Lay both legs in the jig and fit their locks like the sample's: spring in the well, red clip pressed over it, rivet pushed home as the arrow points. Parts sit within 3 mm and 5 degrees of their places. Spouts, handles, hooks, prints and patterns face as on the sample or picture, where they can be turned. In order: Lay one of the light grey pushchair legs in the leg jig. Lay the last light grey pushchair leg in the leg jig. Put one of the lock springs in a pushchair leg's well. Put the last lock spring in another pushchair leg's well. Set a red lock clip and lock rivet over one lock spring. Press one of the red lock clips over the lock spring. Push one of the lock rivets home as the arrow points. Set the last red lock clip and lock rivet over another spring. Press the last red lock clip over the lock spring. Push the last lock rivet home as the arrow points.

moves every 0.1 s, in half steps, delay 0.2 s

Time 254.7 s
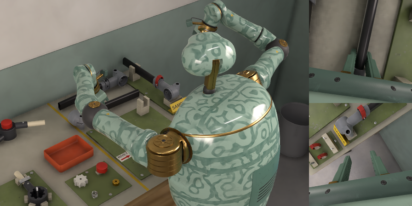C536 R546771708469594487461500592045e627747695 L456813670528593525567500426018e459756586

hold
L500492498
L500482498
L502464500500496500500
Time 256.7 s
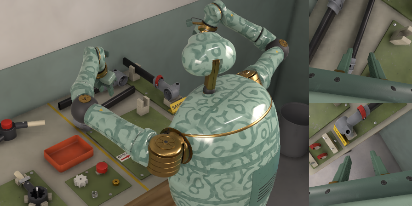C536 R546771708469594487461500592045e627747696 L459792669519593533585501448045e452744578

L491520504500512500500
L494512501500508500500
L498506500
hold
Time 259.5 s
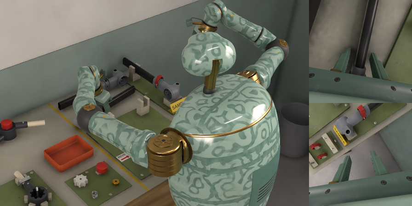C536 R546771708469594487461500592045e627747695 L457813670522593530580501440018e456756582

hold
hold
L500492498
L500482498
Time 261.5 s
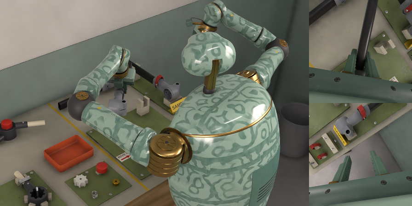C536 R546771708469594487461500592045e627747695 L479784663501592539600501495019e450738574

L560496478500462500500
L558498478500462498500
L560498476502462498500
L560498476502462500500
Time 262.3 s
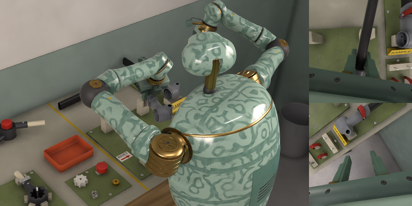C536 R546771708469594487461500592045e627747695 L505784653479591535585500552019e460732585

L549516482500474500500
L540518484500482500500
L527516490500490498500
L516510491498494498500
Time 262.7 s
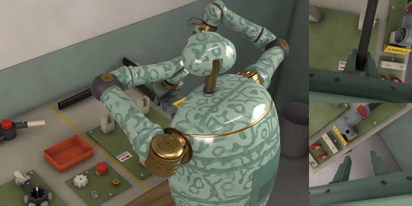C536 R546771708469594487461500592045e627747695 L514788649473591531576500566019e468731592

L509504496
L502500498500500500500
hold
hold
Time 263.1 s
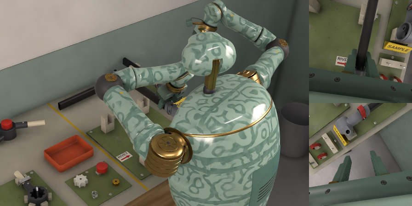C536 R546771708469594487461500592045e627747695 L516789649473591530574499567019e469732593

hold
L502500500
L500504502
L500508502
L500508502498500498500
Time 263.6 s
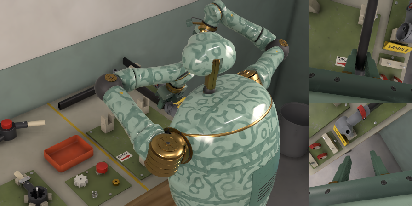C536 R546771708469594487461500592045e627747695 L516790649473591530574499567019e469733593

L500508500
L500508498
L500510498
L500510498
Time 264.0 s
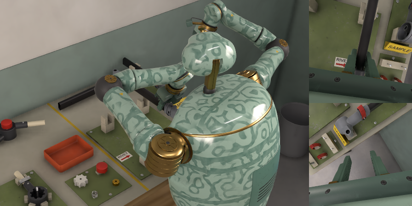C536 R546771708469594487461500592045e627747695 L515792649474592530574499567019e469735593

L500508498
L500508498
L500510498
L502510498
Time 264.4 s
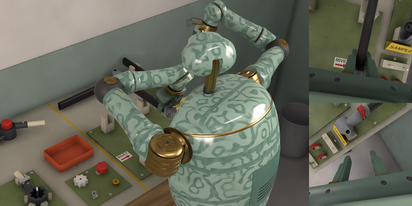C536 R546771708469594487461500592045e627747695 L515794649474592530574499567019e469736594

L502510498
L500508498
L500508498
L500510498
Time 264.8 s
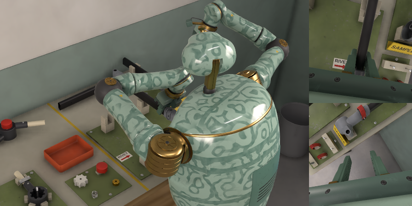C536 R546771708469594487461500592045e627747695 L515797649474592530574499567019e469738594

L500510498
L500508498
L500508498
L500510498
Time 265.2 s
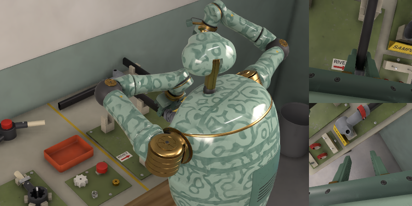C536 R546771708469594487461500592045e627747695 L515799649474592530575499567019e469739594

L500510498
L500510498
L500508498
L500506498
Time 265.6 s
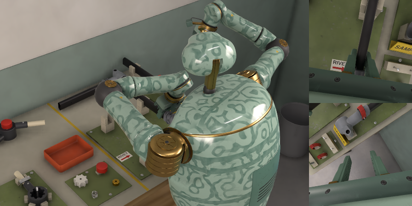C536 R546771708469594487461500592045e627747695 L515802649474592530575499567019e469741594

L500502498
hold
hold
L500502498498498500526
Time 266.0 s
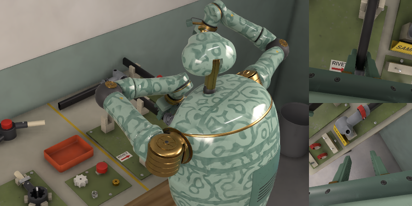C536 R546771708469594487461500592045e627747695 L515803649474592530574499567019e469741594

hold
L500500498
hold
L500492498
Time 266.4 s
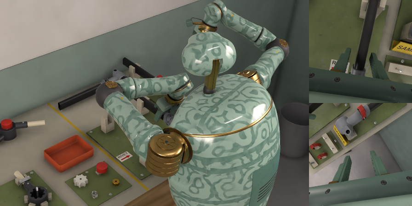C536 R546771708469594487461500592045e627747695 L515803649474592529574500567045e469741595

L500482500
L500464500
L500444500
L500432498
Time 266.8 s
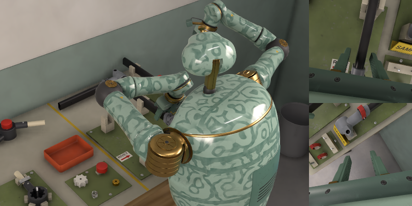C536 R546771708469594487461500592045e627747695 L515798649474592529574499567045e469739594

L500428500
L500438500e500466492
L500456500e499478494
L500474498e500492498
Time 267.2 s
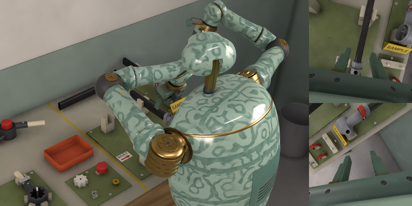C536 R546771708469594487461500592045e627747695 L515785649474592529574499567045e469730593

Le498496498
hold
L500500500
hold
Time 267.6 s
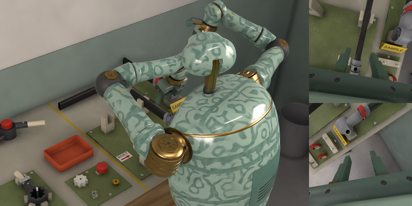C536 R546771708469594487461500592045e627747695 L515782650474592529574499567045e470729592

B500500505
B500500519
B500500537
B501500550
B501499551
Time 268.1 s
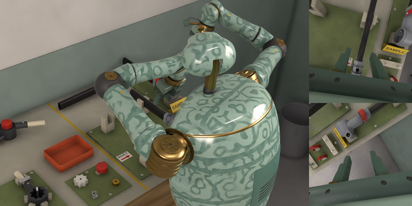C536 R536771706470594484454500589045e620747698 L509782645472592527569500573045e468729587

B500499542
B500500525
hold
hold
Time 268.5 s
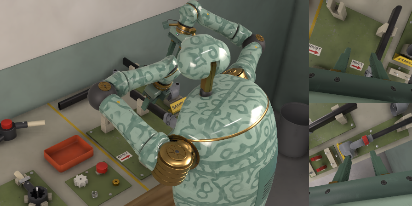C536 R521771701472594481445500584045e603747703 L501782638469592524561499579045e466729574

hold
hold
hold
R490500498 L492498490500504500500
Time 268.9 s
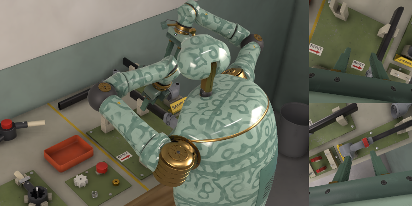C536 R521771701472594481446500584045e603747703 L501782638469592524561500579045e466729574

R476504499500498500500 L484498478500508500500
R453506498500496500500 L468496460498514500500
R435510496500496502500 L455494445498520500500
R417512496500494502500 L442492430496526499500
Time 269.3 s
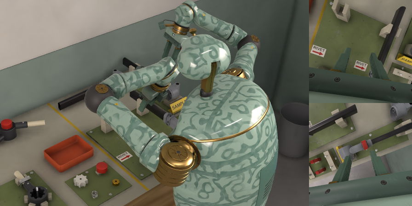C536 R514772701472594481444500583045e597751705 L496782633471592526567500574045e462729569

R404514497500494502500 L436492420496530499500
R397514496500494502500 L431492415496532499500
R395516495500492502500 L429492413494534499500
R395516495500492502500 L433492414494532499500
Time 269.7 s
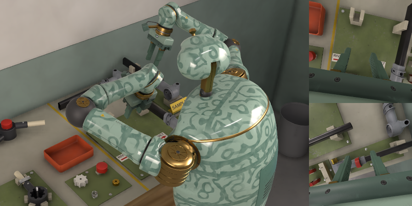C536 R497775700472594479441501581045e576757707 L484780618477593530580501560045e449729547

R396516498500492502500 L435492416494530501500
R400518498501494504500 L435492416496530501500
R406522498501494504500 L433492416496532499500
R413530497500494502500 L431492413494534499500
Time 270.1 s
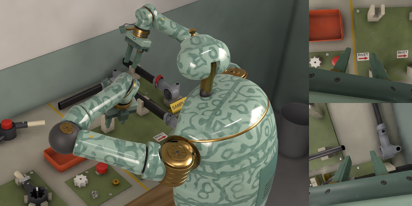C536 R472779699472593476436500577045e556757704 L468779598485594531593502537045e445732519

R416538498500496502500 L432492411494534499500
R422546499500496502500 L433490414494532499500
R429548499501496504500 L433490414496532499500
R438544501 L433490416496532499500
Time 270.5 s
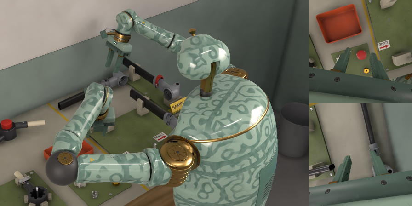C536 R455787699473593474432501574045e539757697 L453777580494595531599502514045e449735494

R451538501500498502500 L435492416496532499500
R465526500 L435492416494532501500
R478516499 L433492414494534501500
R489506502502500502500 L433490414496534499500
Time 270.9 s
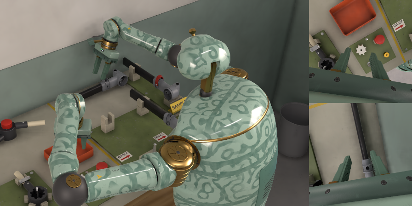C536 R446794698473593474431501573045e529757690 L440775564500596530600501494045e457737479

R498502502 L435490416496532499500
L439490423496530501500
L449492435496524501500
L463494455496518501500
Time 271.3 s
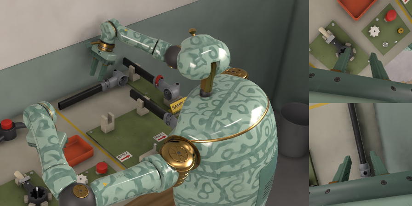C536 R444795698472593474431500573045e528757689 L425773545508596526595501469045e461738473

L477496472496512499500
L488498487
hold
L500500500500500502500
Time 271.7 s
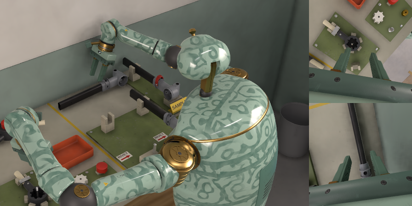C536 R444795698472593474431500573045e528757689 L420773540510597524593499462045e461737473

L502498500
hold
hold
hold
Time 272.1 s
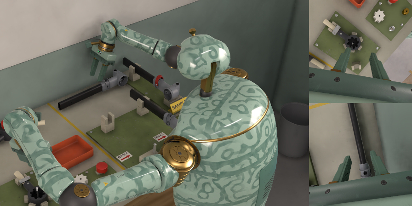C536 R444795698472593474431500573045e528757689 L420773540510597524593500462045e461737473

hold
R502496500
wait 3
R500508500
R502518500
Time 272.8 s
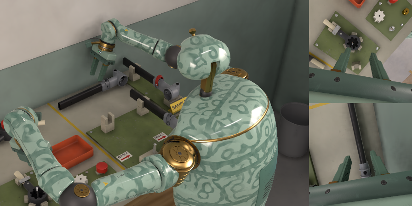C536 R444795699472593474431499573045e528757689 L420773540510597524593500462045e461737473

R502532500
R504542501500498498500
R504546501e498528491
R502546500
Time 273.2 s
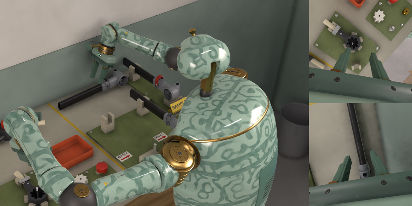C536 R445801699473593474431500572045e528760689 L420773540510597524593500462045e461737473

R500542498
R502536498
R502526500
R502518500
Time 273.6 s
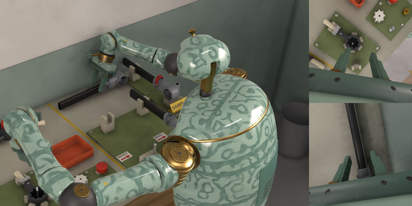C536 R445811699473593474431500572045e528765688 L420773540510597524593500462045e461737473

R500508500
hold
hold
R502498500500500500460
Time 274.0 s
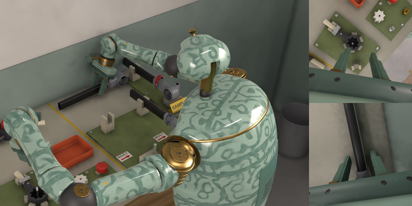C536 R445813699473593474431500572045e528766687 L420773540510597524593500462045e461737473

R502498500500500500460
R500498500500500500467
hold
hold
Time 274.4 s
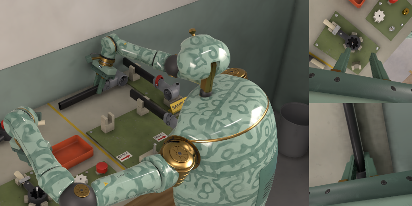C536 R445813699473593474431500572019e528766687 L420773540510597524593500462045e461737473

hold
R502490498
R502480498
R502462498500504500500
R503446497500508500500
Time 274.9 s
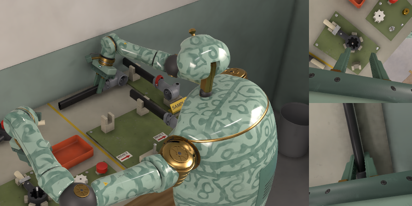C536 R445812699473593474431500572019e528766688 L420773540510597524593500462045e461737473

R504430491500514500500
R505420485500522502500
R509416479500530502500
R514424472500534500500
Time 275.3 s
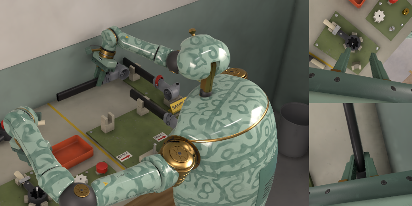C536 R446796697469593478441500581019e531762691 L420773540510597524593500462045e461737473

R519438461500536500500
R524456448500536502500
R529474435500536502500e529506517
R533488425500536500500e527502516
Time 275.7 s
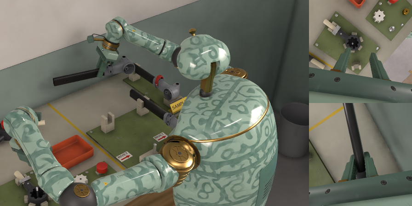C536 R449785689465593486462499593019e536761695 L420773540510597524593500462045e461737473

R536496420498538500500e520498513
R537500418498538500500e512492509
R536498420500538502500e505482505
R536498420500536502500e496474501
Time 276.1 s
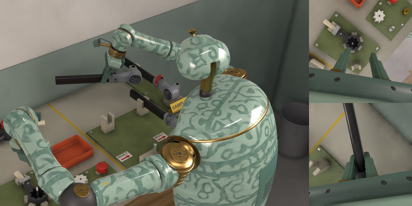C536 R457784671461592498493499600019e541761698 L420773540510597524593500462045e461737473

R537498418498536500500e486464497
R537498418498536500500e477454493
R537498418498538500500e468452487
R536498420498536500500e462450479
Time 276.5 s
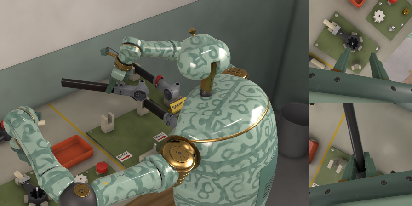C536 R465784654461592509521499598019e539754697 L420773540510597524593500462045e461737473

R538498418500536500500e454444469
R539498416500538500500e447438460
R538498418498538500500e445440451
R538498420498536500500e445448445
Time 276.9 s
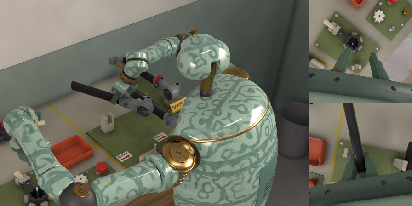C536 R473784637465592520548499588019e529743691 L420773540510597524593500462045e461737473

R537504424498534500500e446460439
R534508428500530500500e449468435
R527514441500524500500e459484446
R522516456498516500500
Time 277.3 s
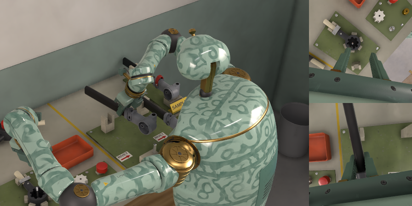C536 R480785622470591528567499574019e518734679 L420773540510597524593500462045e461737473

R514516472498510500500
R510510484e489500483
R504504491e495496493
R503500497e500498500
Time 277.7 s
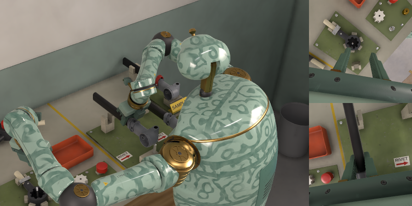C536 R483789617472591530572499569019e513734672 L420773540510597524593500462045e461737473

Re502498502
hold
hold
hold
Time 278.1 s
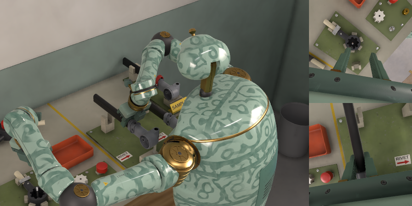C536 R483789617472592529572499570019e513733672 L420773540510597524593500462045e461737473

R502500500500502500500
R502504502
R502506502
R502506502
R502508502
R502510502498502498500
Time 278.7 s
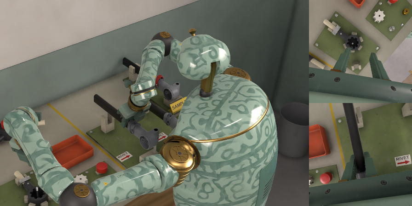C536 R483790617473592530572499569019e513734672 L420773540510597524593500462045e461737473

R502508500
R500508500500500500500
R500508498
R502508498
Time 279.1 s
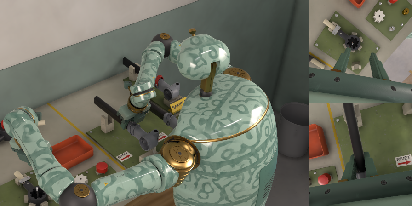C536 R483793617474592529573499568019e513736673 L420773540510597524593500462045e461737473

R502508498
R502510500
R500508500
R500508500e499498496
